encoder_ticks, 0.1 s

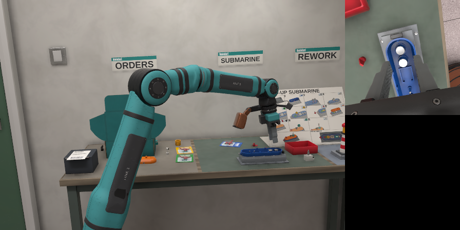R joints 75 19 83 -5 71 -148, 249 -793 900, -5 -15 -99, -96 27 0, 36. Base. Camera -933 -1 1310, 94 -27 -20, -29 -96 -5
2906,2263,2987,1991,2852,359,36,0,0,2048

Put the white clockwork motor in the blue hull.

2944,2339,2859,2018,2934,306,36,0,0,2048
